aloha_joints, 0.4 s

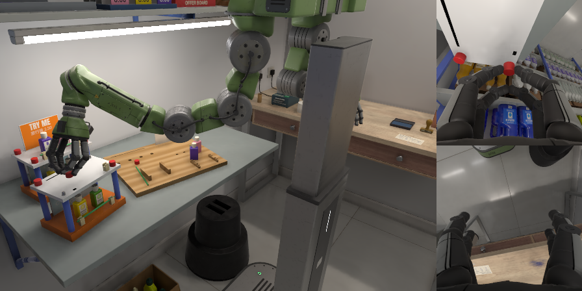R joints 100 -20 75 55 124 142 38, 10 -591 127, 0 0 -100, 97 -24 0, 126, tips 18 -74 147, 18 74 147, -18 74 147, -18 -74 147. L joints 44 11 49 62 96 141 93, 372 632 220, -21 43 -88, -91 -41 2, 14, tips 19 14 146, 18 -16 147, -18 -6 143, -18 5 143. Torso joints 846. Base. Camera -438 958 677, 57 -70 -44, -77 -64 2
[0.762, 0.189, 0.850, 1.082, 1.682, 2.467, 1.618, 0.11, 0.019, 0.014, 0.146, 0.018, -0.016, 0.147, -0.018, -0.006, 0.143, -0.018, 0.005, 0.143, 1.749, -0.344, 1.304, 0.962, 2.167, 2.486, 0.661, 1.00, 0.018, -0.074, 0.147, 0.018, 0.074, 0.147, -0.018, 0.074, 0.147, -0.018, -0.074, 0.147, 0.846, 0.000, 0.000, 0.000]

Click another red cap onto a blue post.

[0.824, 0.266, 0.711, 1.089, 1.777, 2.323, 1.738, 0.00, 0.019, 0.001, 0.142, 0.018, 0.004, 0.139, -0.018, 0.002, 0.139, -0.018, -0.002, 0.140, 1.749, -0.344, 1.303, 0.962, 2.168, 2.485, 0.662, 1.00, 0.018, -0.074, 0.147, 0.018, 0.074, 0.147, -0.018, 0.074, 0.147, -0.018, -0.074, 0.147, 0.846, 0.000, 0.000, 0.000]
